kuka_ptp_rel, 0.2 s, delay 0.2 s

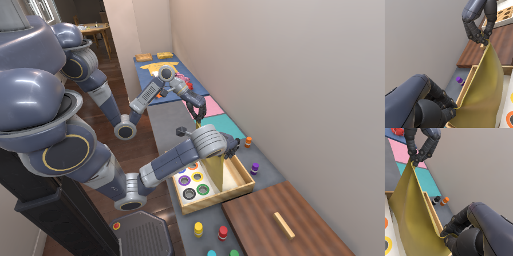R joints -28 20 37 112 21 -96 -41, 473 -130 262, 11 9 -99, 78 60 14, 0, tips 14 51 120, 22 54 126, 4 56 126, -12 49 122, -27 51 109. L joints -17 22 16 110 23 -94 -33, 481 83 276, 11 -10 -99, -73 67 -14, 0, tips 15 -47 123, 22 -55 127, 2 -47 125, -13 -47 121, -28 -48 109. Torso joints 722. Base. Camera 221 -514 750, 28 73 -63, 93 -37 -1

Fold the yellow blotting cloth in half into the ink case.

; hold
